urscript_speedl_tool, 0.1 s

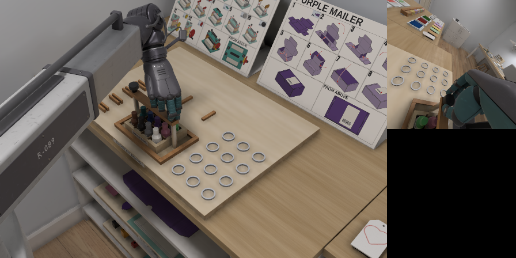R -74 721 871, 1 100 2, 34 2 -94, 20, tips 16 29 122, 23 64 123, 6 63 123, -8 28 65, -17 31 57. Base. Camera 868, -2 67 75, 100 3 0

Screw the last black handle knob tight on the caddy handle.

speedl(in_tool([0.000, 0.000, 0.000, 0.00, 0.00, 0.00]), a=5)
rq_move(242)
set_thumb([0.000, 0.000, 0.000])
set_index([0.000, 0.000, 0.000])
set_middle([0.000, 0.000, 0.000])
set_ring([0.000, 0.000, 0.000])
set_little([0.000, 0.000, 0.000])
set_base([0.000, 0.000, 0.00])
